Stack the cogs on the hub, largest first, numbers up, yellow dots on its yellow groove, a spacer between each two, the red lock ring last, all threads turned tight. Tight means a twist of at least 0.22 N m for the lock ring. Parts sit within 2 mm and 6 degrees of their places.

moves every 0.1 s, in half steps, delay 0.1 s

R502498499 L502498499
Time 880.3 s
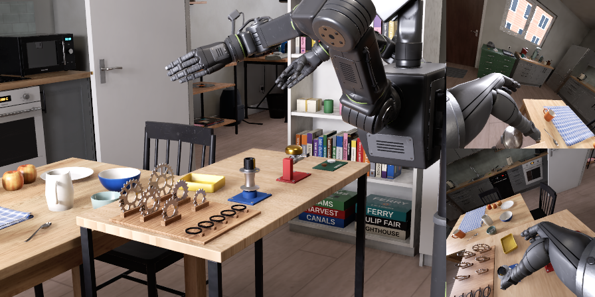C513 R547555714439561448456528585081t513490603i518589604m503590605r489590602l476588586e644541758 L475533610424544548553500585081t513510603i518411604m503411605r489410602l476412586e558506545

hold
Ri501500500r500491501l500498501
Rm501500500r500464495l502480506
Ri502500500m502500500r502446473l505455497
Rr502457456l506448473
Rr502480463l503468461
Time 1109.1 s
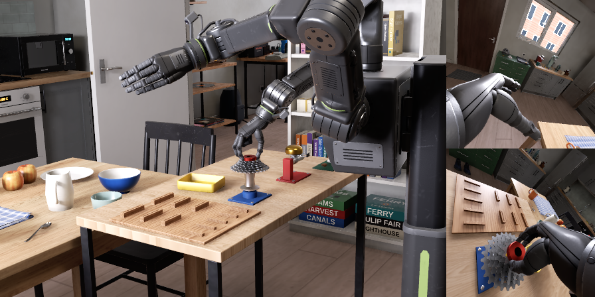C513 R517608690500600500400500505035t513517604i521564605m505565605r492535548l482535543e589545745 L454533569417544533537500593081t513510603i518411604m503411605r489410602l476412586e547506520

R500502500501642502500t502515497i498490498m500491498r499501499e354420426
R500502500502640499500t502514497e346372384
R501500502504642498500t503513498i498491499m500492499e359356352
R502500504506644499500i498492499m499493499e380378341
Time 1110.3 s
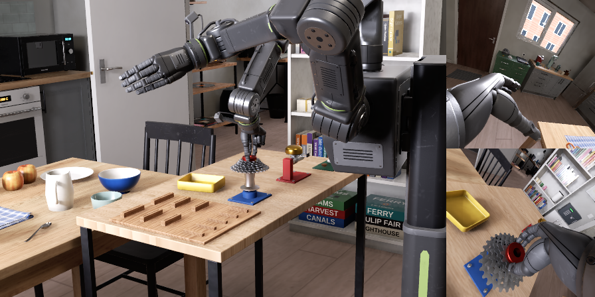C513 R516608691501600501527499596041t511513604i520566605m506567605r491536547l482535543e550513702 L454533569417545533537500593081t513510603i518411604m503411605r489410602l476412586e547506520

R504498503501404502500t502494500m500503500r500499503l500499503e533482526
R504496503501380502500t501496500m500503500r501497504l501498504
R504498503500366500500t500499500r500499505l501499504e563496575
R504498500500362500500l500500503e579532619
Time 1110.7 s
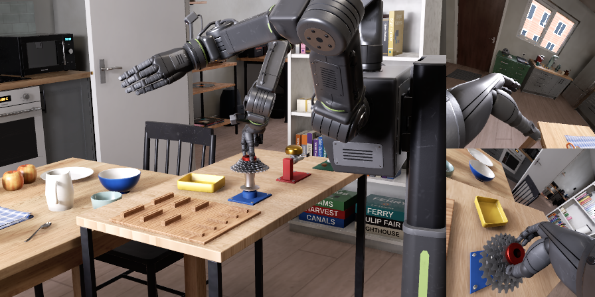C513 R516608691500600501462499592050t513508604i520570605m506571605r492533551l482533547e558510709 L454533568417544533537500593081t513510603i518411604m503411605r489410602l476412586e547506520

R504500498498360501500r500501503l500500502e603576656
R504500500498360501500r500500502e627610669
R504500503499362503500r500500502l500500501e642626650
R503498505499364503500l500500501e639622613
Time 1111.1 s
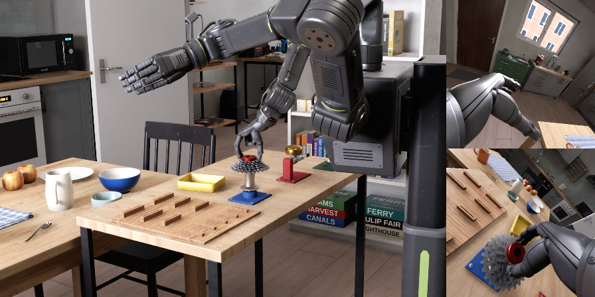C513 R516608690500600500410500543050t513508604i520571605m506571605r492534554l482533549e571519728 L454533569417545533537500593081t513510603i518411604m503411605r489410602l476412586e547506520

R503498505499370503500e618600577
R503498505499374503500e578556539
R500498504497384504500e540530516
R495498503497394504500e513538511
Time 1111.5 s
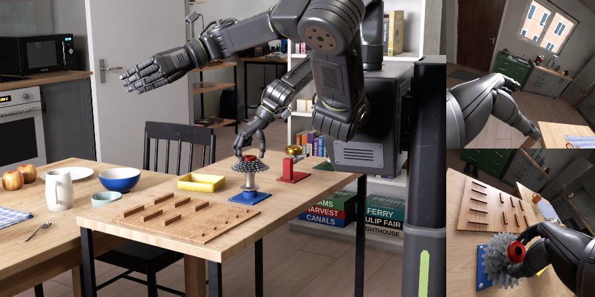C513 R517608691500600501406501467050t513508604i520571605m505571605r491534555l482533550e591536743 L455533569417544533537500593081t513510603i518411604m503411605r489410602l476412586e547506520

R494498501496396502500e494566514
R496498502498386501500
R501498502498370501500
R502498499496362502500
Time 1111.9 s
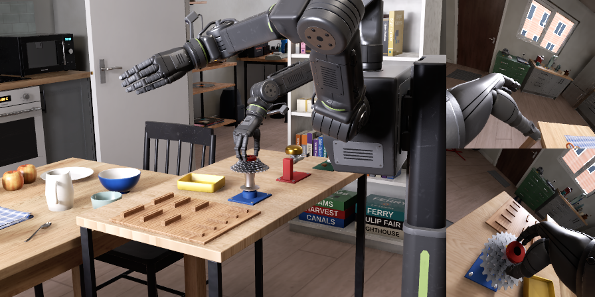C513 R516608692500600500453501412050t513508604i520571605m506571605r491534555l482533550e589547745 L455533569417545533537500593081t513510603i518411604m503411605r489410602l476412586e547505520

R502498495496366500500e407526476
R502496495496386500500e410504470
R501498497498414501500
R502498499500450500500
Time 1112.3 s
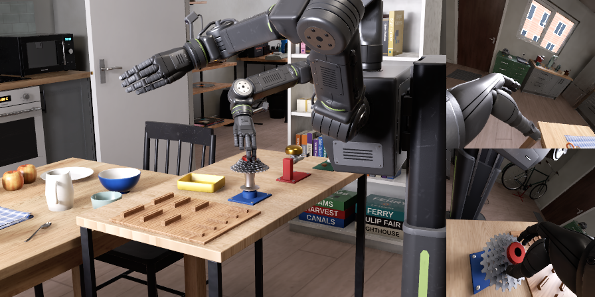C513 R516608691500600498516498401050t513508604i520571605m506571605r491534555l482533550e578550743 L454533569417545533537500593081t513510603i518411604m503411605r489410602l476412586e547506520

hold
hold
hold
hold
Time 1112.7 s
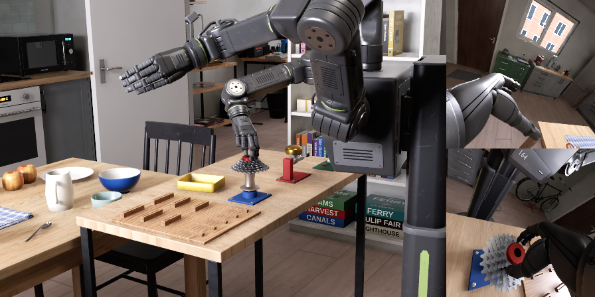C513 R516608691501600498531498405050t513508604i520571605m506571605r491534555l482533550e573549740 L455533569417544533537500593081t513510603i518411604m503411605r489410602l476412586e547506520

R502500499t500503500i500497500m500497500
R502502499t500507500
Rt500502500m500498500
Rt500504500i500495500m500495500
Rt500504500i500495500
Ri500495500m500495500
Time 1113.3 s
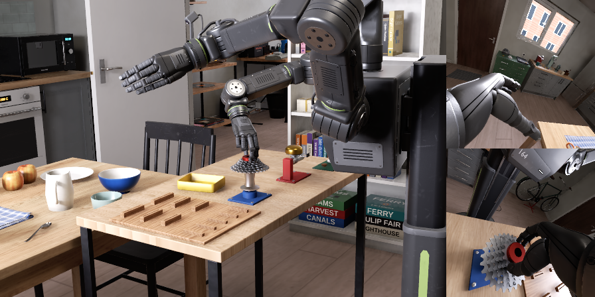C513 R516608691501600498531498405041t513513604i520566605m506567605r491534555l482533550e572549740 L454533569417545533537500593081t513510603i518411604m503411605r489410602l476412586e547506520

Rt500504500i499500500m500501500
Rt500511498i499495499m500495499r500500499
Rt502523494i499489498m499489497r500500497l501500498
R502500499501504502500t503533489i498483496m499483495
R504500498500522500500
R504500498500548500500t503530491i498484497m500485496r500500498l501500498
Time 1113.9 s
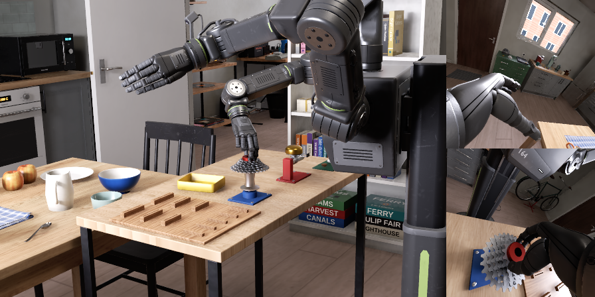C513 R516608691500600499527499404037t512515605i520564605m505564605r492534553l482533548e573549741 L454533569417545533537500593081t513510603i518411604m503411605r489410602l476412586e547506520

R503500501500582500500t503525493i499488498m500489497r500500498e564492523
R503500501500610500500t506527493i499488498m500489497r500500498l500500498
R504500503500628500500t509529491i498486497m500487496r500500498l500500498
R504500503500632500500t511532489i497484496m500485495r500500498e579464513
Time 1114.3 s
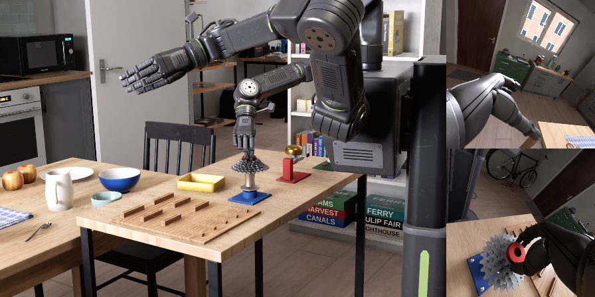C513 R516608691500600500471500404034t506517604i521563605m505564605r492534551l482533546e585547745 L454533569417544533537500593081t513510603i518411604m503411605r489410602l476412586e547506520

R505502502498628501500t512531489i497483496m499484495r500500498l500501498
R506502499498620501500i497482496r500501498e546480506
R507502496498616501500e527522509
R505502497500620500500e502538508
